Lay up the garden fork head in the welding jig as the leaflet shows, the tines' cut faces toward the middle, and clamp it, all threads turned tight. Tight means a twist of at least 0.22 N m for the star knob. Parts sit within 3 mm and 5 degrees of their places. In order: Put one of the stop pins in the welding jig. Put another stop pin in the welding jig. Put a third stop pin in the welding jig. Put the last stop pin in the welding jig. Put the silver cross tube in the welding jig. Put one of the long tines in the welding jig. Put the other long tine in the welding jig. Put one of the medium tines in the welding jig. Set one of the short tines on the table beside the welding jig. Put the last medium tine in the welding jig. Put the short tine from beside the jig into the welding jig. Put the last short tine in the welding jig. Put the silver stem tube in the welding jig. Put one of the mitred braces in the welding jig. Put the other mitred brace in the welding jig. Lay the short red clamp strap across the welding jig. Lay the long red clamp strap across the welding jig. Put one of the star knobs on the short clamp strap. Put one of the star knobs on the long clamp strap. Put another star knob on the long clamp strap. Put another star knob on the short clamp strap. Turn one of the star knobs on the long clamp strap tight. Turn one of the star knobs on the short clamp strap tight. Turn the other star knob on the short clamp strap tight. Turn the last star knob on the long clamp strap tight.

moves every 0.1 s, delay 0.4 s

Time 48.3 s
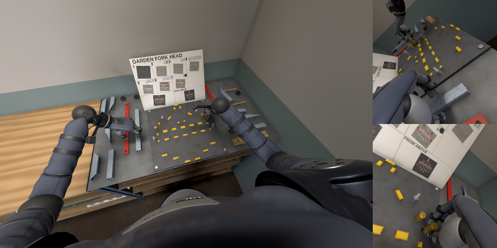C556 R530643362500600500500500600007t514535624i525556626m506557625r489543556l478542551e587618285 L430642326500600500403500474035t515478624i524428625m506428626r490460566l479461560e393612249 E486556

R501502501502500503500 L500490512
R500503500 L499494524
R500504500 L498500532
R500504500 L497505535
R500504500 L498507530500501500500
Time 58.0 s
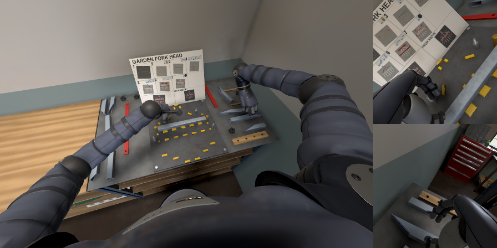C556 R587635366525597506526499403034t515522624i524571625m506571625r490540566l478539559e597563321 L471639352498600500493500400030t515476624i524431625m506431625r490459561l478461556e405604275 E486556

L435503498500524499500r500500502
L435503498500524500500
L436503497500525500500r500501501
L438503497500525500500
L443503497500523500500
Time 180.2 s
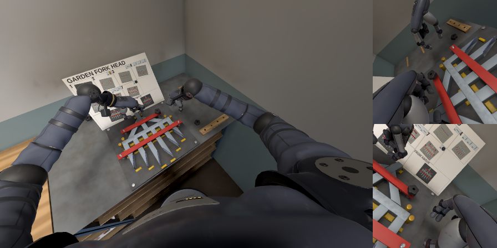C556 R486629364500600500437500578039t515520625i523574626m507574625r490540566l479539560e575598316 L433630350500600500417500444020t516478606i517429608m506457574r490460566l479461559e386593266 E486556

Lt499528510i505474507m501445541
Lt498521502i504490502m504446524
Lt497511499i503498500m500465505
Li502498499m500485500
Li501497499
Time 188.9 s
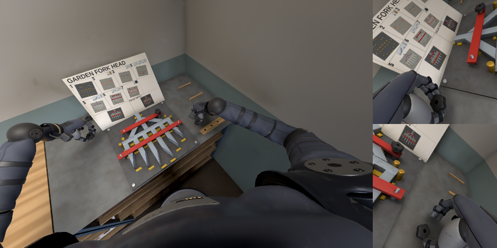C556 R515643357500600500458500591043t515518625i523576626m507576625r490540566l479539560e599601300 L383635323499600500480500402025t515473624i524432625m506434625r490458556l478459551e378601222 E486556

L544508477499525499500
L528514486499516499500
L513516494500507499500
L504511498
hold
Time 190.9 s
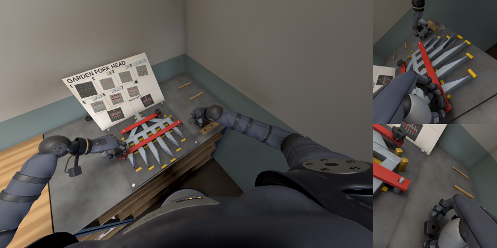C556 R516653357500600500460500592043t515518625i523576626m507576625r490540566l479539560e597604297 L420641303500600500419500441025t515473624i524432625m506434625r490458556l478459551e379602216 E486556

L500501500499540501500e501503535
L501501500499552500500t502479494i499513497
L501501500500558500500t502476492i498514496m500511496
L501501500500559500500t502473491i498515496m500511496
L501501500499557500500e507491550
L501500500499554501500e499477545
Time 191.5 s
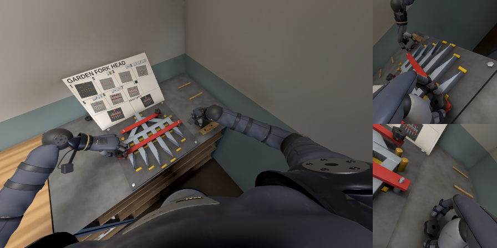C556 R516653357500600500460500592043t515518625i523576626m507576625r490540566l479539560e597604297 L420641304500600500404500473025t517474624i524432625m506435624r490457556l478459551e379602225 E486556

L500498500500536501500e495476530
L499496500500516500500
hold
Le498496501
hold
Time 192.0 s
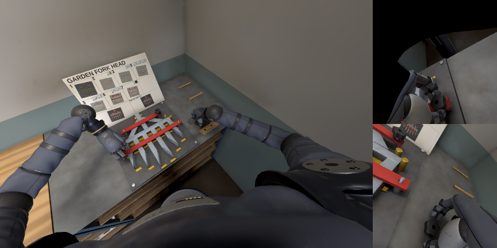C556 R516653357500600500460500592043t515518625i523576626m507576625r490540566l479539560e597604297 L421641303500600500431500572025t517474624i524432625m506435624r490457556l478459551e381597251 E486556

hold
Rt500505500i500495500m500496500 Lt501479493i498513496m500510496
Rt500506500i500494500m500495500 Lt500492498i499505499m500504499
Rt500506500i500494500m500495500 Lt500501500i500499500m500499500
Rt500505500i500493500m500495500 Lt500502500i500498500m500498500
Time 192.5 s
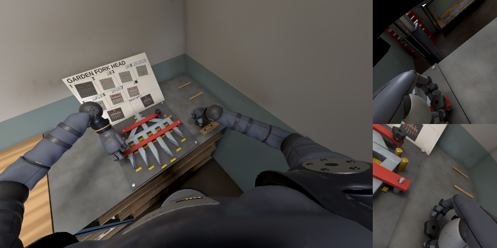C556 R516653357500600500460500592043t515518625i523576626m507576625r490540566l479539560e597604297 L421641303500600499442500582025t516473624i524432625m506434625r490457556l478459551e380593255 E486556

Rt500505500i500493500m500495500 Lt500503500i500497500m500497500
Rt501500500i500498500m500495500 Lt500504500i500496500m500497500
Rt501502499i500496499m500499499 Lt500505500i500495500m500494500r500501502l501502502
Rt501513497i499492498m500496498r500501499l500500499 Lt499503500i500498500r500502506l501502505
Rt502525493i499488497m499492497r500500497l501500497 Lm500497500r500501504l501502505
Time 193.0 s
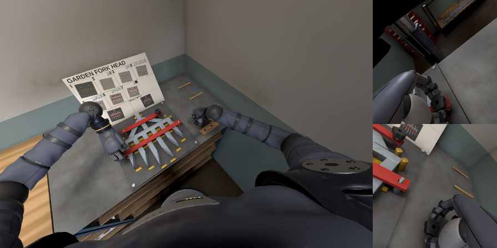C556 R516653357500600500460500592031t515524625i524569626m507570625r490540566l479539560e597604297 L421640303500600500442500582029t516475624i524430626m506432626r490457556l478459551e380593255 E486556

Rt503532489i498484495m499488495 Lr500501507l500501503
R500499500t503530490r500500497l501501497 L501499500l500500502
R499492500i497483494m500487495r500500497l501501497 L501493500r500501504l500500502e497494502
R498484500500499500500t504528490r500500497 L499486501r500500502e492486503
R490475498500494500500r500500497l500500498e500490512 L492480508500495500500l501500502e489478505
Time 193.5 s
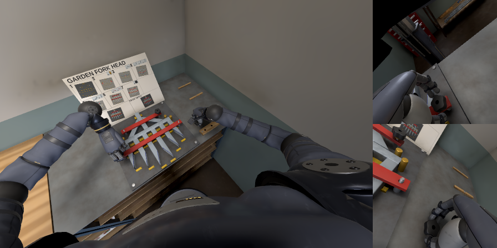C556 R516653357500600500460500592027t514525624i524567626m506567625r490540565l479539559e597604297 L421640304500600500442500581039t516480624i524425626m506426626r490459560l479461555e380593255 E486556

R479468496500488500500 L485477517500489500500e489473507
R464466495500480500500i497484495r500501497l500500498 L474482529500482500500i499501500e492475509
R453471493499474500500 L464490540500476500500l500500501e498484511
R451482492499473500500 L460496545500473499500e504491514
R456493493500476500500r499501499l500501499 L460499545500472499500
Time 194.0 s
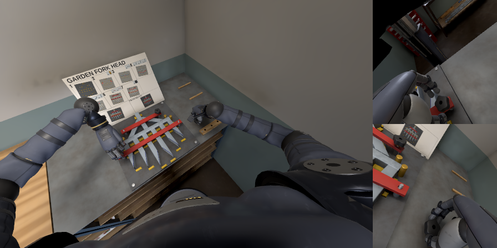C556 R513647357500600500457500590025t514526624i525566626m506567625r490540560l479540554e597602299 L419634305500600500439500580039t515480624i524426626m506426626r490460566l478461558e377587256 E486556

R473504495500484501500 L464500542501474501500
R490512498500493501500 L469500537501477501500
R499510499r500501499l500501499 L477500527501483501500
L485501518501489501500
R500501500 L492501509501495501500
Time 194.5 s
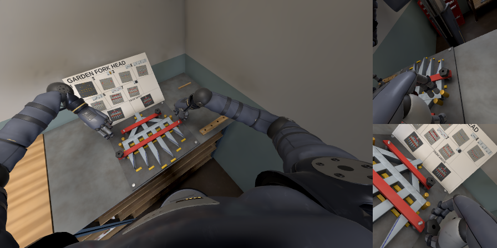C556 R491635353501600500422501563025t514527624i524567626m506567625r490541557l479540552e585598311 L401629326501600499411501545039t515480624i523426626m506426626r490460566l479461560e377579264 E486556

hold
hold
hold
hold
hold
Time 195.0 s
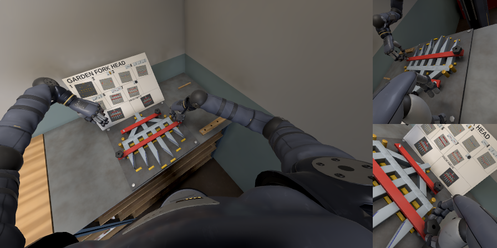C556 R488638353500600500419500558025t514527624i524567626m506567625r490542556l478542551e583600311 L389629339500600500402500519039t515480624i523427626m506426626r490460566l479461560e382577272 E486556

hold
R501500500
hold
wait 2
R500501500 L500491499500498500500t500502500i500498500m500498500
L500482497500496500500
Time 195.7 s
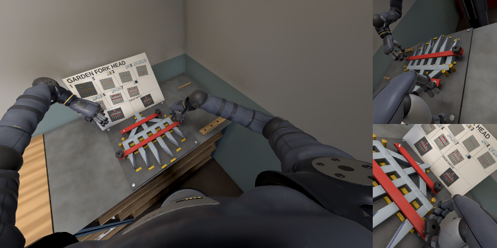C556 R488638353500600500419500558025t514527624i524567626m506567625r490542556l478542551e583600311 L389630339500600501402500519039t515480624i523427626m506426626r490460566l479461560e382577272 E486556

R500502499 L499474491500487500500
R500503499 L499470484500478500500
R500504499 L497475478500471500500e472495451
R500503499 L497484475500467499500e473492444
R500503500 L498492474500465499500
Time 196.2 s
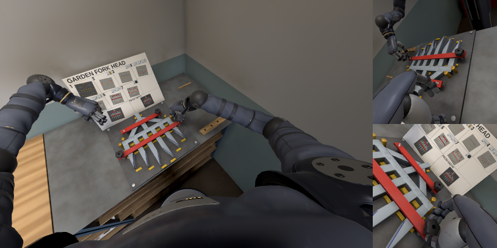C556 R488639353500600500419500558025t514527624i524567626m506567625r490542556l478542551e583600311 L389624338499600500401499514042t515482624i523425626m506424626r490460566l479461560e380576270 E486556

R500503500 L498497476500465499500
L496500480500465499500
L493502485500465499500
Rt505529490i497483495m500488496r500501500 L489505494500465499500
L486508502500465500500
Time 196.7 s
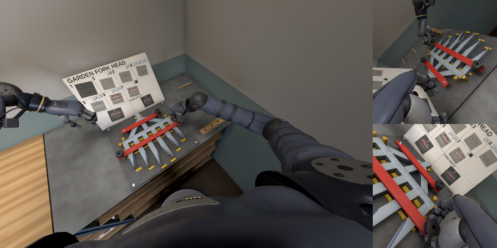C556 R488641353500600500419500558025t514526624i524566626m506566625r490542556l478542551e583601311 L388615326499600500410499456043t515482624i523425626m506424626r490460566l479461560e367572244 E486556

L482510511500465500500
L479512518500465500500
L476514526500465500500
L472516532500465500500
L469518538500465501500
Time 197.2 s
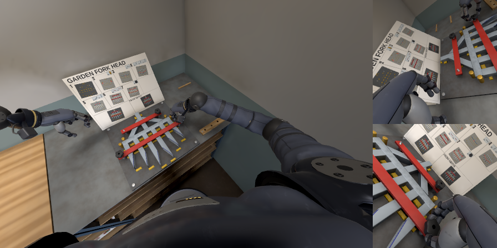C556 R488641353500600500419500558025t515526624i524567626m506567625r490543556l478542551e583601311 L382617322499600499457499410043t515482624i523425626m506424626r490460566l479461560e362565224 E486556

L468519543500464501500e512523543
L467521546500464501500e517522550
L467523546500465501500e522520555
L470526542500469501500
L475527535500474501500
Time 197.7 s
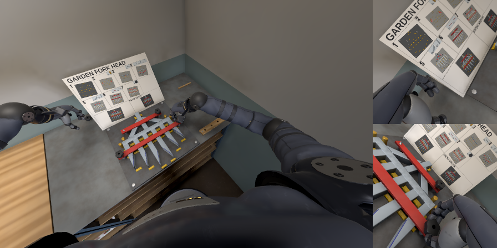C556 R488641353500600500419500558025t515526624i524567626m506567625r490543556l478542551e583601311 L368626339501600499522499402043t515482624i523425626m506424626r490460566l479461560e364572233 E486556

L484525522500483501500
L493520510500491502500
L498511503
hold
hold
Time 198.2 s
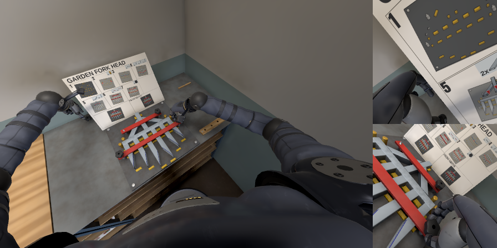C556 R488641353500600500419500558025t515526624i524567626m506567625r490543556l478542551e583601311 L353637359501600500569499427043t515482624i523425626m506424626r490460566l479461560e377582260 E486556

hold
R500501500500512500500
R500501500500525500500
R500502500500540499500
R500502500500553499500i497482494
R500502500500559500500 L499501500
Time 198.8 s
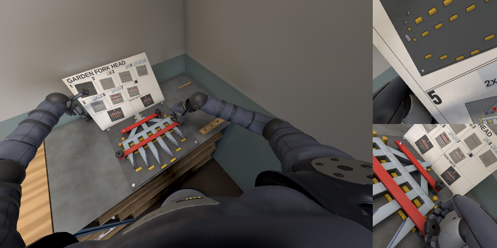C556 R488641353500600500419500558025t515526624i524567626m507567625r490543556l478542551e583601311 L351643362500600500574500433043t515482624i523425626m506424626r490460566l479461560e380584265 E486556

R500501500500556500500e449519492
R500499499500537499500
R500497500500516499500
R501497500500505500500
hold
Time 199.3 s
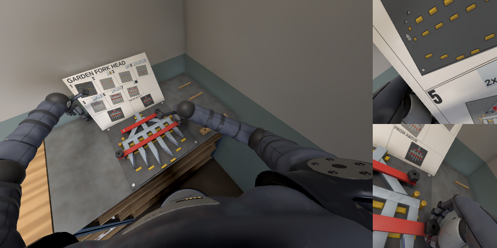C556 R488641353500600500484500599025t515526624i525566626m507566625r490543556l478542551e568612306 L351643362500600500574500433043t515482624i523425626m506424626r490460566l479461560e380584266 E486556

hold
R500497500
L500500500
L500505501
L499511502
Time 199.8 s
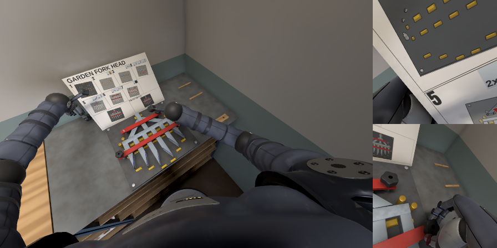C556 R488641352500600500519500598025t516526625i525567626m507566625r490543556l478542551e558614304 L351643361500600500574500433043t515482624i523425626m506424626r490460566l479461560e380584265 E486556

L497516504
L495518506
Rt503529489 L496515505500500500500
L499511502
L500506500
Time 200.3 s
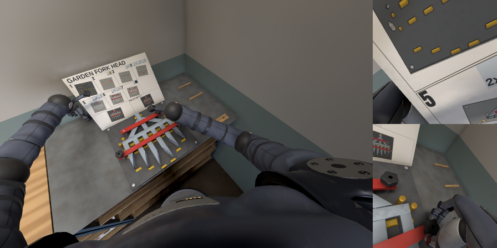C556 R488641352500600500519500598025t516526625i525566626m507566625r490543556l478542551e558614304 L350647362500600500574500433043t515482624i523425626m506424626r490460566l479461560e382585266 E486556

hold
hold
hold
Rt501515496i498491497m500494498 Lt500495500i500506500m500506500
Rt500501500i500500501m500499500
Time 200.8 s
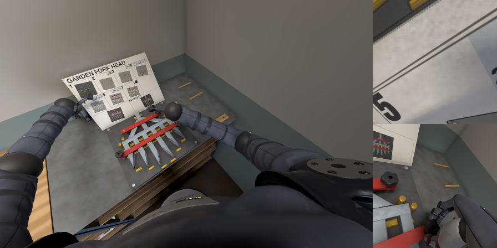C556 R488641352500600500519500598025t516526624i525566626m507566625r490543556l478542551e558614304 L349653364500600500574500433043t515482624i523425626m506424626r490460566l479461560e386587271 E486556

Rt500499500i500502500m500502500 Lt500495500i500506500m500506500
Rt500498500i500503500m500503500 Lt500496500i500506500m500506500
Rt500497499i500504499m500504499 Lt500496500i500506500m500506500
Rt500494500i500507500m500507500r500499502l500499501 Lt500501500i500504500m500506500
Rt500496500i499505500m500504500r500498504l501497503 Lt500494499i500504499m500503499
Rt500498500i499502500r500499503l501498505 Lt501482495i499508497m500506496r500500498l500499498
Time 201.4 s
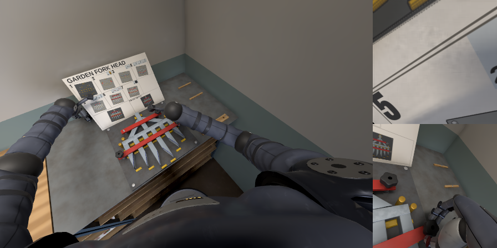C556 R488640353500600500519500598030t515523625i525568626m507568626r490543556l478542551e558614305 L349653364500600500574500433031t515477624i523431626m506430626r490460566l479461560e386587271 E486556

Rr500499506 Lt503471491i498512496m500510495r500500497l501500497
Rt500501500l500500502 Lt503470490i498513495m499512494l501499497
R500496499r500499505l500500502 L501495499i498514496m499513495r500500497l501499497
R500490499r500500502 L501486499r500500497
R501482499500496500500r500500502l500500502 L503476494500501500500l500500498
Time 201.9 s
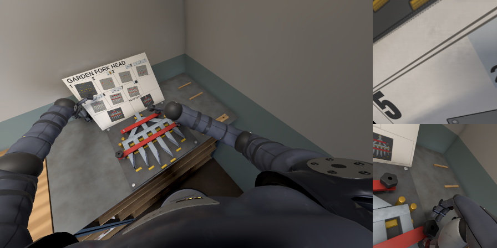C556 R488640353500600500519500598040t515519624i524574626m507574625r490541560l479539555e558614305 L349653364500600500574500433027t515476624i524434625m506434625r490460565l478461558e386587271 E486556

R501477498500490500500 L509466487500503500500i498515495r500500497l500500498
R502478496500483500500l500500502 L517465476500509500500e471489463
R503486495500476500500l501500502 L527472464500517499500t502473491r500499497l500499498
R503494494500472500500e530490504 L533480454499522499500
R503498493500469500500 L537485449499526499500
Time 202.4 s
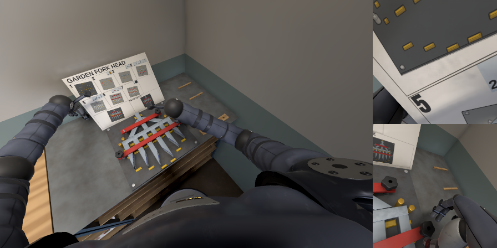C556 R489634352500600500514500599039t515520625i524574626m507574625r490541565l478539558e558613306 L350646362500600500573500432025t515474624i524434626m505434625r490460561l479460555e383585268 E486556

R503500493500469500500 L540489448499528499500r500499498l500499498
R503501494500472501500 L542492449499529499500
R502501496500477501500 L544494454499532499500
R501500497500484501500 L546495465500535499500r500498499
R501500499500490500500 L546496480500536499500
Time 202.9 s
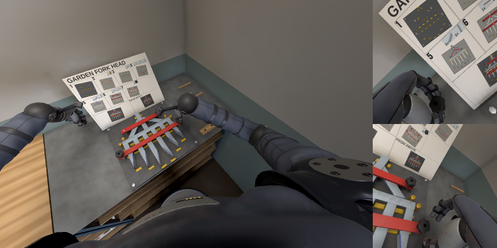C556 R490629349501600500465500594039t515520625i524574626m507574625r490540566l479539560e571608309 L366633340499600500543500410025t515474624i524435625m505434625r490459558l478459552e368579241 E486556

L544498496499537499500
L543498510499537499500
L543499522499537499500e507518538
L540503529500536499500
L537510531500533499500
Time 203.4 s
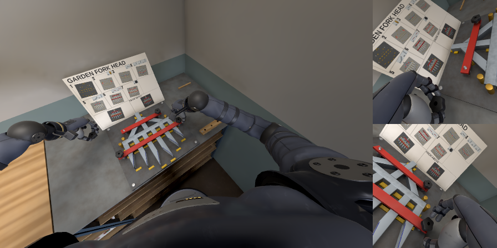C556 R490629348501600501436500577039t515520625i524574626m507574625r490540566l479539560e581604309 L390630322498600500482500402025t515474624i524435625m505434625r490457555l478458550e363568223 E486556

L530516525500527500500
L516519514500515500500
L505517505501505500500
L501509500501501500500
hold
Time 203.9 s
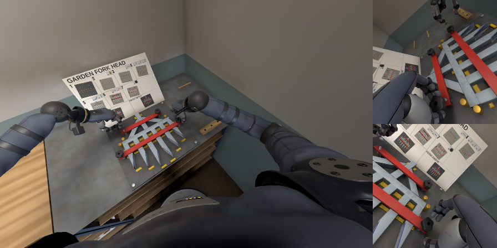C556 R490630347500600500437500577039t515520625i524574626m507574625r490540566l479539560e581604308 L412632335500600500425500434025t515474624i524435625m505434625r490457555l478458550e368579243 E486556

L500499500500500500500
hold
R500500500
L500501500
L499502500
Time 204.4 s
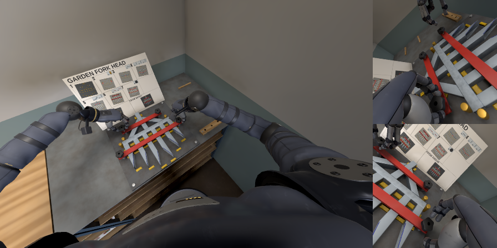C556 R491630348500600500437500577039t515520625i524574626m507574625r490540566l479539560e581604309 L415638338500600500419500441025t515474624i524435625m505434625r490457555l478458550e373583250 E486556

L499503500
L500503500
L500503500
L500504500
L500504499
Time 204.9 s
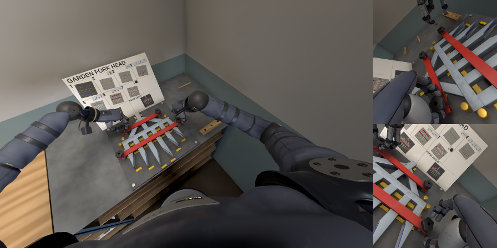C556 R490630347500600500437500577039t515520625i524574626m507574625r490540566l479539560e581604308 L415639338500600500419500441025t515474624i524435625m505434625r490457555l478458550e373583250 E486556

L500503499
L500502500
hold
hold
L500501500500512500500
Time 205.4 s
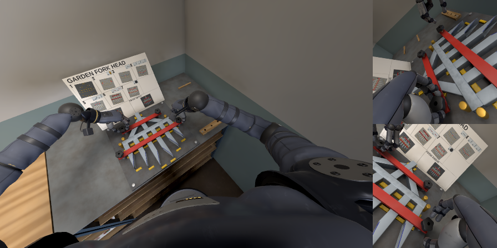C556 R490630347500600500437500577039t515520625i524574626m507574625r490540566l479539560e581604308 L415641338500600500420500441025t515474624i524435625m505434625r490457555l478458550e373584250 E486556

L500501500500526500500
L499502500500540500500
L499502500500552500500
L500502500499558500500
L500502500499559500500i497516495m501513495e532489551
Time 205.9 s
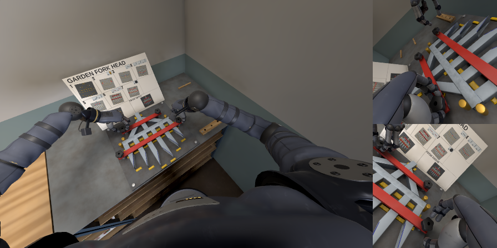C556 R490630347500600500437500577039t515520625i524574626m507574625r490540566l479539560e581604309 L415641338500600500413500451025t515474624i524435625m505434625r490457555l478458550e373585252 E486556

L500502500500559501500
L500501500500556501500
L500499500499536501500
L500497500499515501500
L500497500500505500500
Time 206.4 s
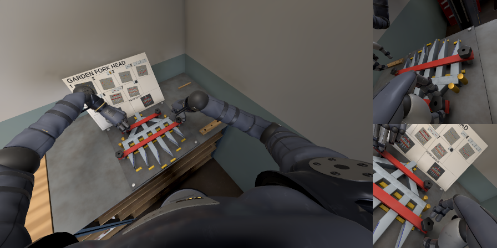C556 R490630347500600500437500577039t515520625i524574626m507574625r490540566l479539560e581604308 L415641337501600501412500548025t515474624i524434625m506434625r490457555l478458550e386583274 E486556

hold
hold
L500497500
R500500500500499501500i500499500 Lt501479494i498512496m500509497
R500501501500495500500 L500498500t500493499i499504499m500503499
